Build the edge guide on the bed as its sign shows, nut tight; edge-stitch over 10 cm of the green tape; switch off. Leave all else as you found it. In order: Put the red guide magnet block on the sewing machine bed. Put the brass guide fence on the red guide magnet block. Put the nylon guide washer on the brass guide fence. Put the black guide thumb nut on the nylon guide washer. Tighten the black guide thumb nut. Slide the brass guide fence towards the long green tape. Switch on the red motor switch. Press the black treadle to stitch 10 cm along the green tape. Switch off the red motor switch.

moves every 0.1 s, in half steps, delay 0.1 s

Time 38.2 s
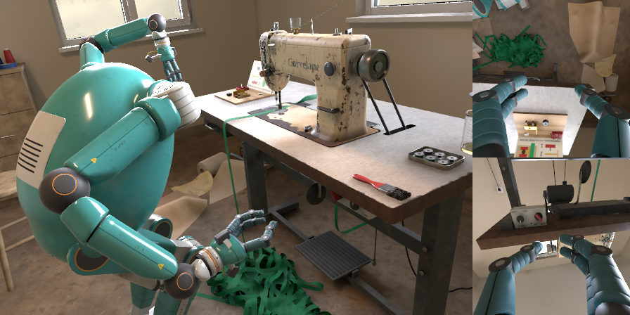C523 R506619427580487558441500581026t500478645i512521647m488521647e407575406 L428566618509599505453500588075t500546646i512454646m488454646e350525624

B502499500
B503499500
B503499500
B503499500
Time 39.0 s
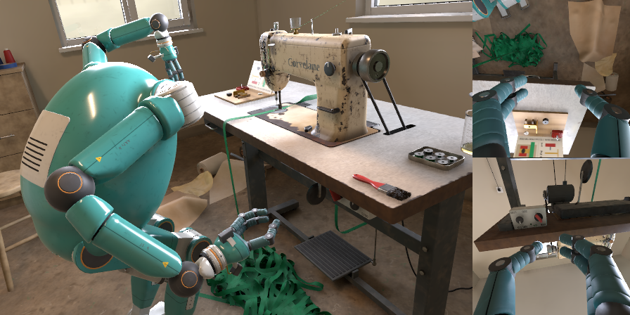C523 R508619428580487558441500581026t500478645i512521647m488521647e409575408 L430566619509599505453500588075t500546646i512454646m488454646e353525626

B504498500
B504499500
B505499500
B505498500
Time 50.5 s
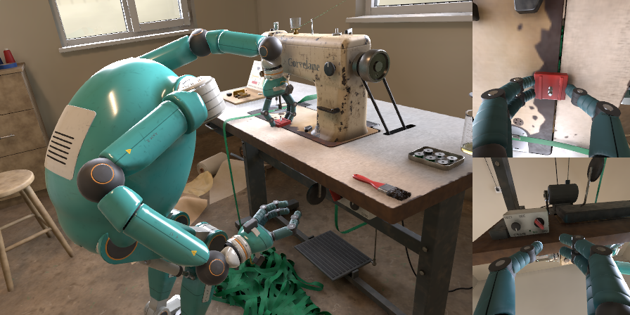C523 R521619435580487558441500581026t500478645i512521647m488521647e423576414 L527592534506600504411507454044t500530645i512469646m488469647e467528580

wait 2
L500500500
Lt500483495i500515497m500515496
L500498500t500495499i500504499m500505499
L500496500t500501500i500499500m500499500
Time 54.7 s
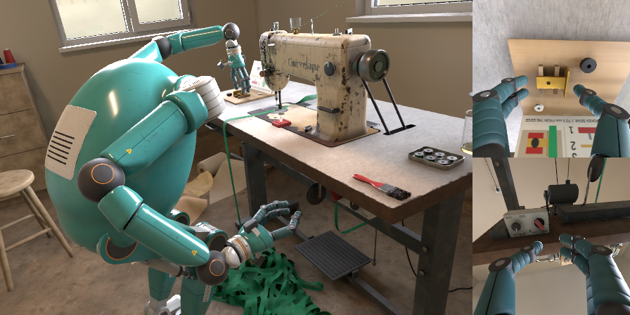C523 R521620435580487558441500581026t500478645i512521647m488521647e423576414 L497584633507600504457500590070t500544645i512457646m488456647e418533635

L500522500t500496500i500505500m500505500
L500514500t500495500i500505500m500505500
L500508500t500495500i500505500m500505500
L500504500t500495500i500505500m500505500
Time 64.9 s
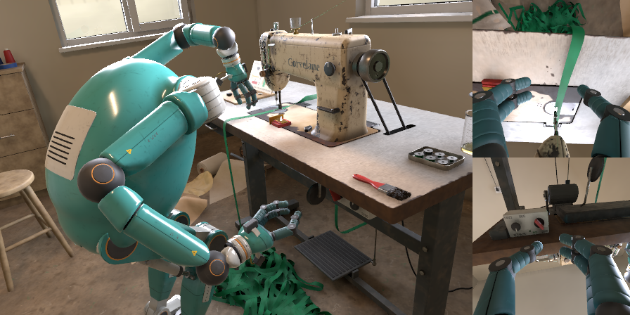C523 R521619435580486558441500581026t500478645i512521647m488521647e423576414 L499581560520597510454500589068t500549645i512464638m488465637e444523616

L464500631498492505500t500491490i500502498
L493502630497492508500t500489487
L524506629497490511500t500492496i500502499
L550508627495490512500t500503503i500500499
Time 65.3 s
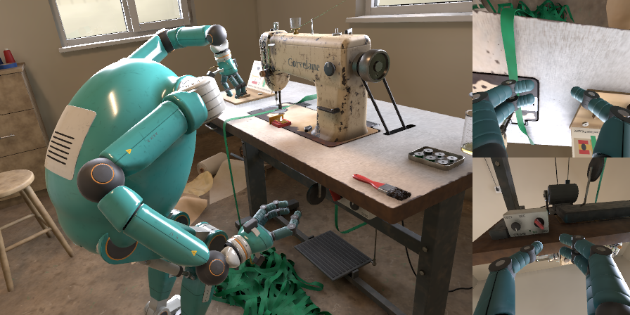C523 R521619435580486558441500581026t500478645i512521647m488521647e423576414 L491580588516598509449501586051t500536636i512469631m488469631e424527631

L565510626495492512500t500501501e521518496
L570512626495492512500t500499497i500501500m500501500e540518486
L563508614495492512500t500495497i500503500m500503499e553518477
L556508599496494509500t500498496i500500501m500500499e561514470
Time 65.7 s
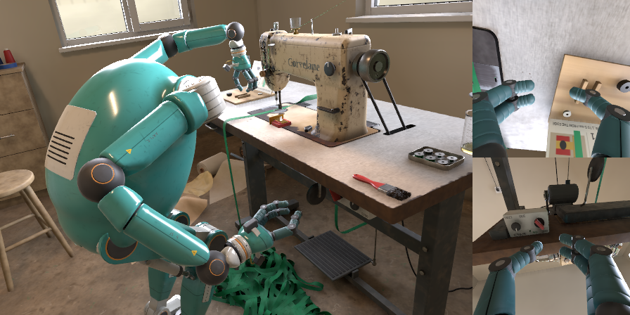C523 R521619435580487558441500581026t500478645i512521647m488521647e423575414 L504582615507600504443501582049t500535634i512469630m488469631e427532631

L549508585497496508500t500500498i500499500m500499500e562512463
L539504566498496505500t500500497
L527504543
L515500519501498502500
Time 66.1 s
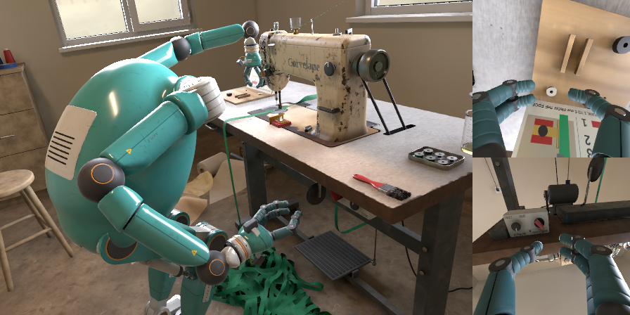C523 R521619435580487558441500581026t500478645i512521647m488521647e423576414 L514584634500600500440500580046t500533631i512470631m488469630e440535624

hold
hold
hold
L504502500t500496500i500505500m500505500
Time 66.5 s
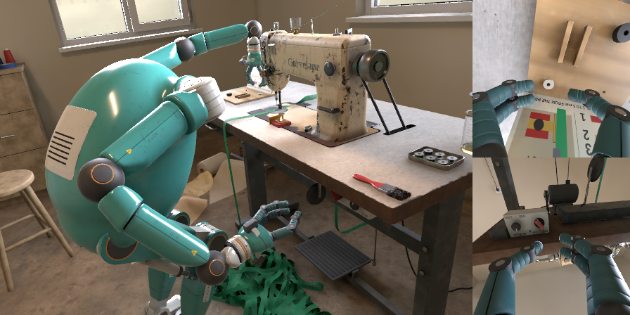C523 R521619435580487558441500581026t500478645i512521647m488521647e423576414 L515584636499600500440500580046t500532630i512469630m488469631e443536621

L507504501
L507512501t500495500i500505500m500505500
L507518501501500497500t500495500i500505500m500505500
L507526501i500505500m500505500
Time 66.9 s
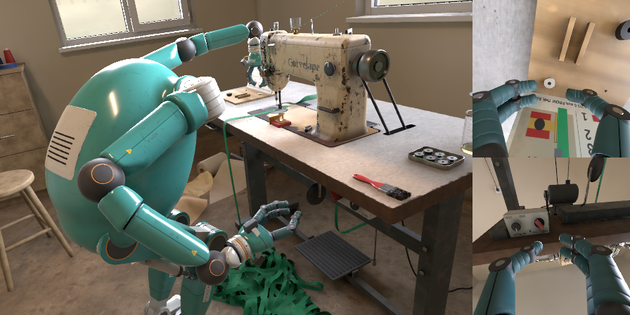C523 R521619435580487558441500581026t500478645i512521647m488521647e423576414 L516585636500600500440500580038t500529630i512473630m488473631e444536621

L505530502t500497500i500505500m500505500
L504532500t500497500i500505500m500505500
L502530499t500497500i500505500m500505500
L500522500t500497500i500505500m500505500
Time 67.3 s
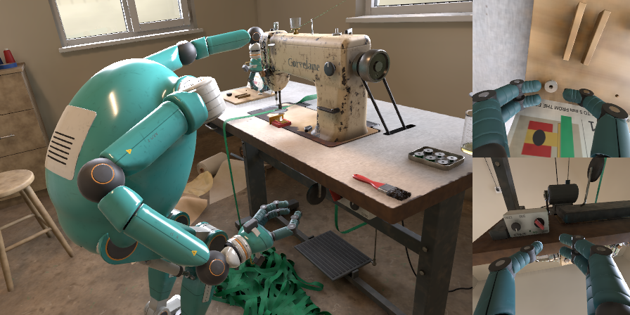C523 R521619435580487558441500581026t500478645i512521647m488521647e423576414 L518591637501600501440500580029t500525630i512479630m488479631e444540621

L500512500t500496499i500505500m500505500
L500506500t500496500i500505500m500505500
Lt500496500i500504500m500505500
Lt500496500i500504500m500505500
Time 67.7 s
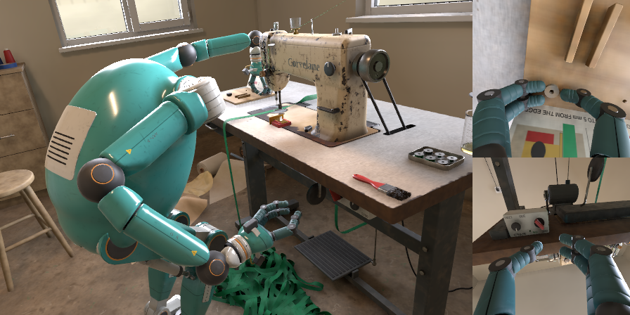C523 R521619435580487558441500581026t500478645i512521647m488521647e423576414 L518594636501600501440500580019t500521629i512484630m488484630e444541622

Lt500496500i500504500m500505500
Lt500496500i500504500m500505500
Lt500501501i500499501m500502501
Lt500499499i500501500m500501499
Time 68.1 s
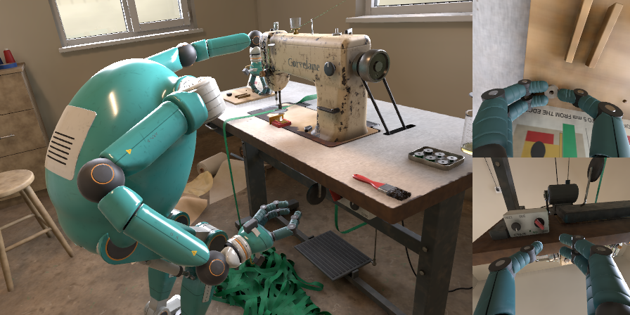C523 R521619435580487558441500581026t500478645i512521647m488521647e423576414 L518594636501600501440500580012t500517630i512488630m488489631e444541622

L498504501t500497498i500501499m500502498
L498500501
L498496501t500496499i500503499m500503499
L500490500
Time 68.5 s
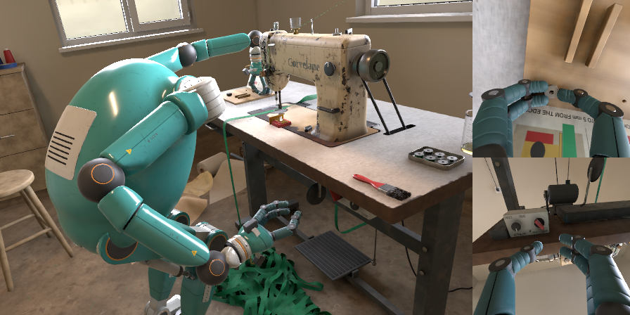C523 R521620435580487558441500581026t500478645i512521647m488521647e423576414 L518594636501600501440500580011t500517629i512488630m488489630e444541622

L500488500
L497482495
L493478486500496500500
L481480463500490496500e461480525
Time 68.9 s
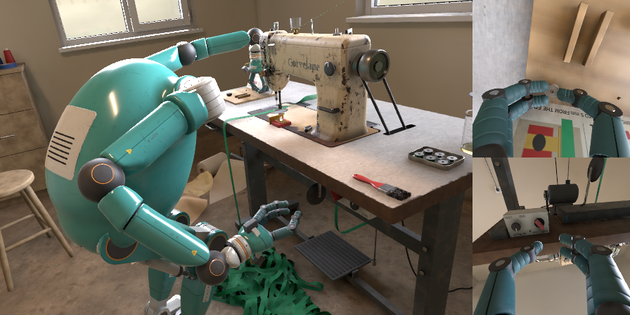C523 R521619435580487558441500581026t500478645i512521647m488521647e423576414 L517591636501600501439500579011t500516629i512488630m488489631e444540622

L466488439502484490500e438478541
L453494418501478488500e432480542
L446500404501474488500
L440506394502472486500
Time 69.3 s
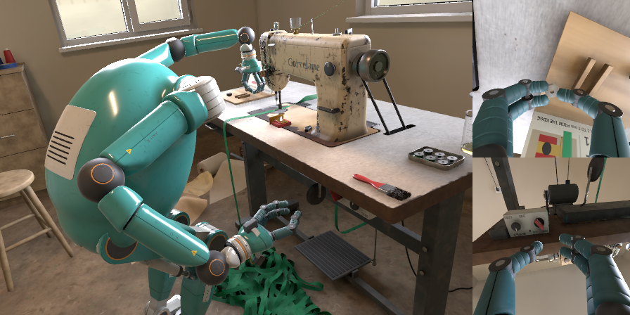C523 R521619435580487558441500581026t500478645i512521647m488521647e423576414 L511588624506600502431503572011t500516630i512488630m488489631e433536629

L433510384502468486500
L433514375501466484500e472484508
L443514369499466485500e497478495
L466508369498466488500
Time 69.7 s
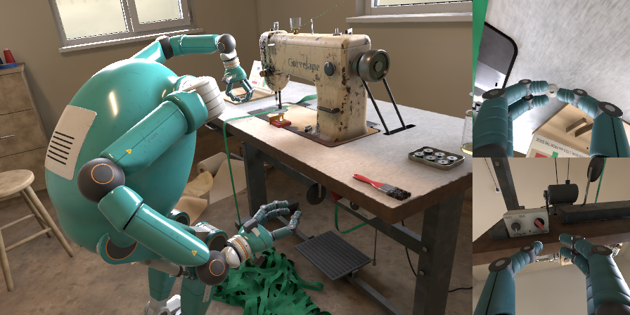C523 R521620435580487558441500581026t500478645i512521647m488521647e423576414 L496591597518598508416511552011t500516630i512488630m488489631e422533633

L499498368496468493500
L530490367495468494500
L551486368493466495500
L559484370492466497500e601478405
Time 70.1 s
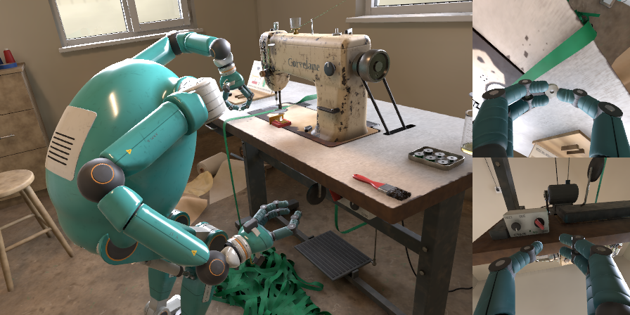C523 R521619435580487558441500581026t500478645i512521647m488521647e422576415 L497590569521597511406517531011t500516630i512488630m488489631e436529624

L564484372492468497500e595482392
L568486384493472499500e580490393
L571492407491478505500e563502404
L575496432490482507500
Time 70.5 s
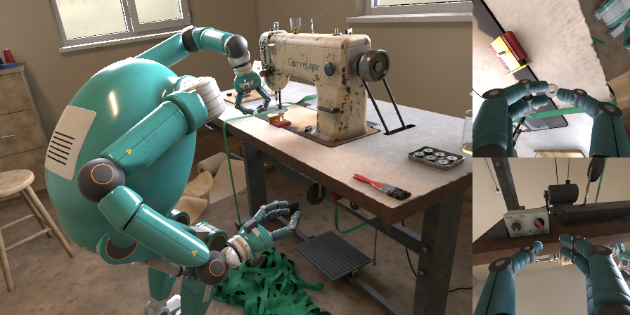C523 R521620435580487558441500581026t500478645i512521647m488521647e423576414 L511587543519598510402518508011t500516630i512488630m488489631e456526602

L578502455490486512500
L571506472490490512500
L552506482493494508500
L531502491496496505500
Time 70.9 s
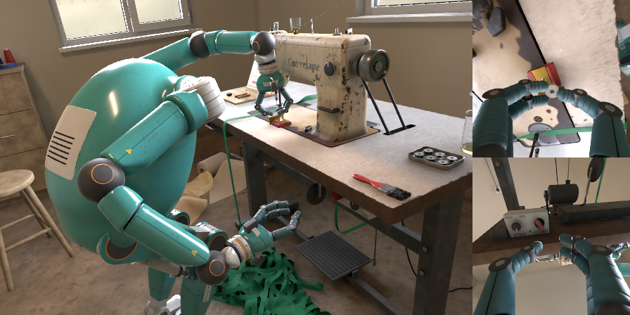C523 R521620435580487558441500581026t500478645i512521647m488521647e423576414 L526587534509599505400509498011t500516630i512488630m488489631e466530584

L514500497
L504500500
hold
hold
L501500502
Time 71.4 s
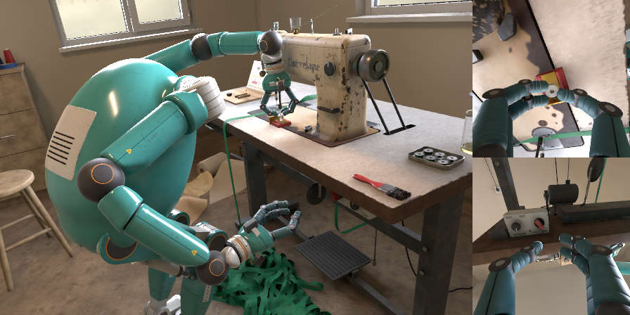C523 R521619435580487558441500581026t500478645i512521647m488521647e423576414 L528588533508600504400508496011t500516630i512488630m488489631e468532580

L502502504
L502504504
L501508502
L500510500
L500512500
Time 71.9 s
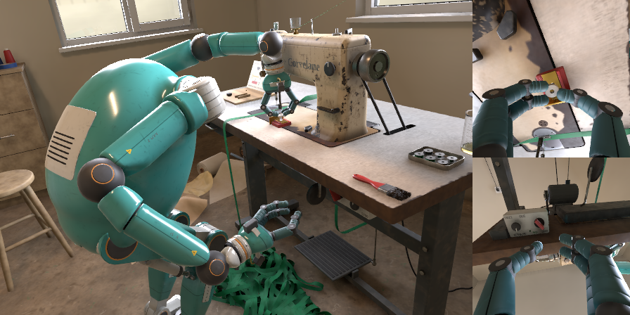C523 R521619435580487558441500581026t500478645i512521647m488521647e423576414 L529588533508600504400508496011t500516630i512488630m488489631e468532580

L501514502
L501512502
L500510500
L500510500
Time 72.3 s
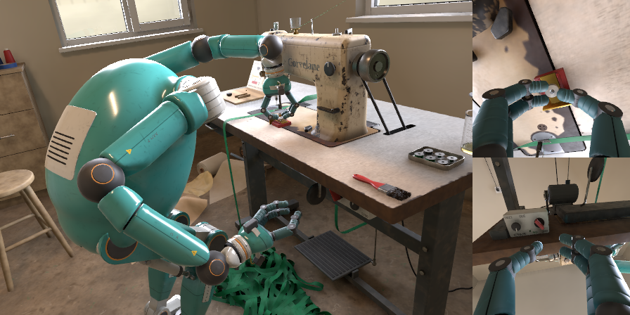C523 R521619435580487558441500581026t500478645i512521647m488521647e423576414 L528591533508600504400508496011t500517630i512488630m488490631e468534581

L500510500
hold
hold
hold
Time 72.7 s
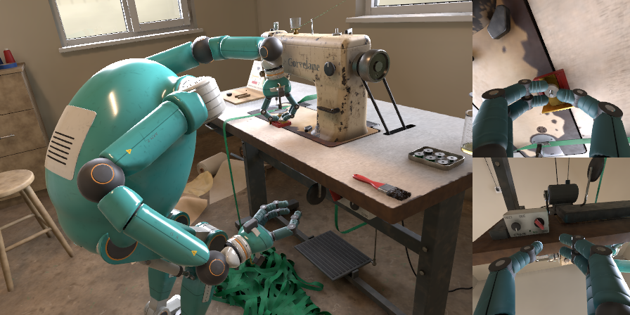C523 R521619435580487558441500581026t500478645i512521647m488521647e423576414 L528592533508600504400508496011t500516629i512487631m488489631e468534581

L500500500
hold
Li500504497
hold
L500502500500502500500t500498500i500503498m500502499
L500504500500506500500t500499500i500501500m500501500
L500506500501510502500t500501500i500499501m500499500
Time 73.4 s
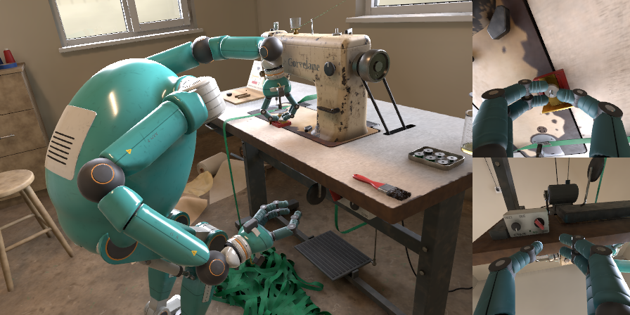C523 R521619435580487558441500581026t500478645i512521647m488521647e423576414 L528592533508600504400508497011t500516629i512488630m488489631e468534581

L500506500501512502500t500503500i500497500m500497500
L500504500501512502500t500504500i500496500m500496500
L501502502500510500500t500506501i500494500m500494500
L500498500502508499500t500507502i500494500m500493500
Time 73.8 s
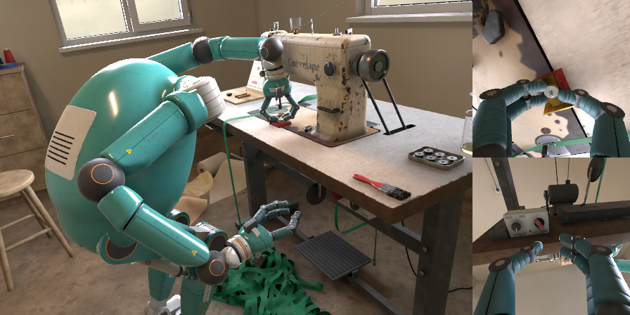C523 R521619435580487558441500581026t500478645i512521647m488521647e423576414 L528592533507600504400507506016t500518628i512485630m488486631e468535581

L497490499t500507502i500494500
L496480497501502497500t500505502i500497500
L494466497502500495500t500499500i500499500
L493458495503500494500t500497499
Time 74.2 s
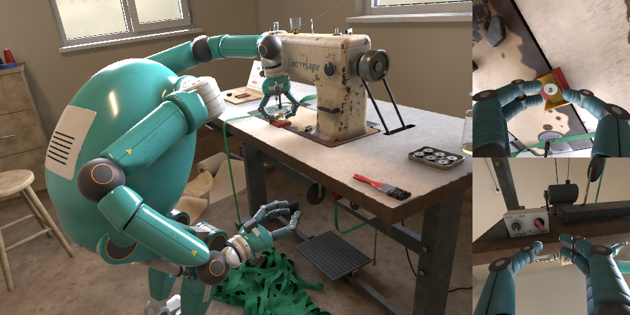C523 R521619435580487558441500581026t500478645i512521647m488521647e423576414 L528590533509600504401508508028t500525630i512479630m488480631e468534581

L494464497t500496499
L496476497501500497500
L497488499
L500496500502500499500
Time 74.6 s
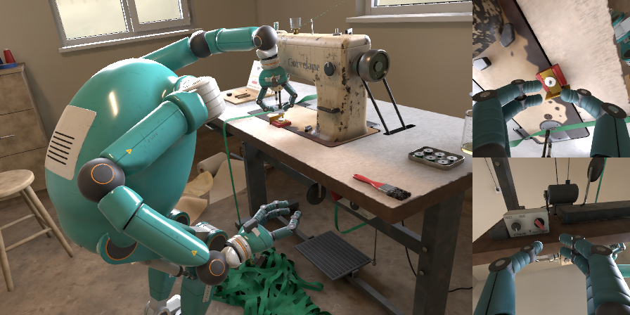C523 R521619435580487558441500581026t500478645i512521647m488521647e423576414 L527583532512599506401511508025t500521629i512479630m488480631e467529581

L500500500
hold
Lt500501501i500500501m500499500
Lt500507508i500494507m500492507
Lt500524517i500476516m500475516
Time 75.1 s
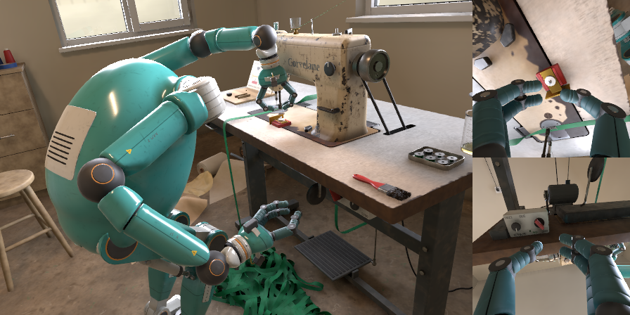C523 R521619435580487558441500581026t500478645i512521647m488521647e423576414 L527583532512599507401512509024t500521629i512479631m488480631e467529581

Lt500539517i500462516m500462516
Lt500542509i500458509m500458509
Li500471502
Lt500519497
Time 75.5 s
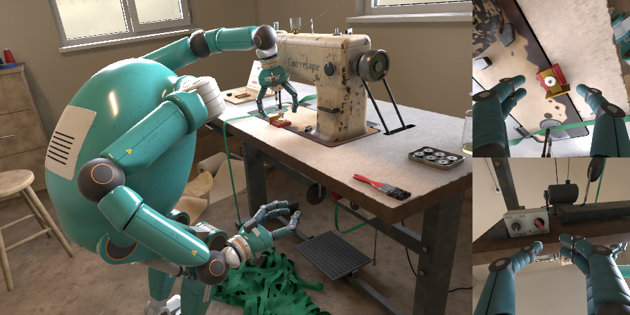C523 R521619435580487558441500581026t500478645i512521647m488521647e423576414 L527583532512599507401512509094t500556648i512445648m488445648e467529581

Lt500509498i500491498m500491498
Li500494499
Lt500499500i500501499m500501499
L490498503501500497500t500486500i500512500m500512500
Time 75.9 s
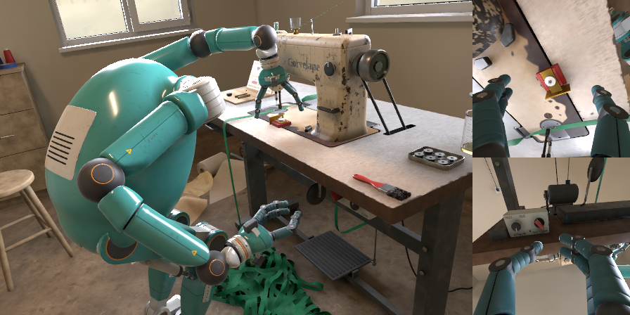C523 R521619435580487558441500581026t500478645i512521647m488521647e423576414 L527583532512599507401512509126t500575645i512428647m488428647e467529581

L476494506503500494500t500487500i500512500
L451492514506500490500t500489500i500511500m500511500e476474544
L425492525506502490500t500493500i500511500m500511500e466468560
L416494546504502495500t500495500i500511500m500511500e456476577
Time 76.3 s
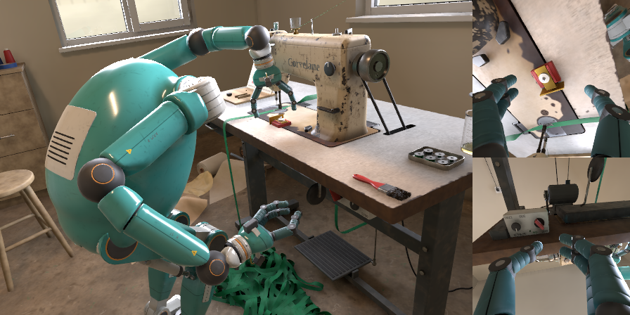C523 R521620435580487558441500581026t500478645i512521647m488521647e423576414 L522582534517598509402516509105t500562646i512439647m488440647e464526586

L419496565t500495500i500511500m500511500e452486581
L431498583504500503500t500494500i500511500m500511500
L442496597t500493500i500512500m500511500
L451498605502500504500t500492500i500512500m500511500
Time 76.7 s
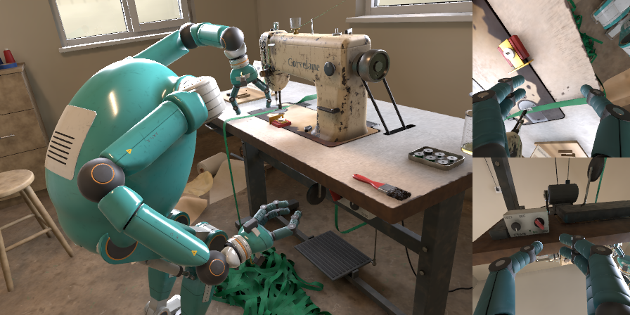C523 R521619435580486558441500581026t500478645i512521647m488521647e423576414 L505581547519597512402518510086t500555646i512452647m488452647e454522604

L452498606503502505500t500491500i500512500m500512500
L451498605t500491500i500511500m500511500
L452498606502500504500t500491500i500505500m500505500e416506564
L459498607502500504500t500491500i500504500m500505500e414506556
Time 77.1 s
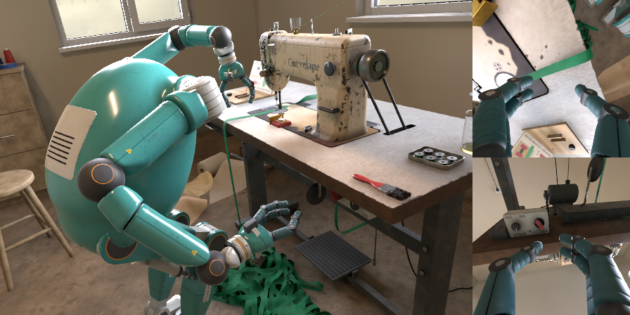C523 R521620435580487558441500581026t500478645i512521647m488521647e423576414 L494580570518598513402516512063t500546646i512466647m488465647e438525621

L466498608501502506500t500489500e418510547
L474500610502500508500t500499499i500503499m500503499e425512539
L483502615500500509500t500496499i500506499m500505499
L488502616500500509500i500501500m500501500
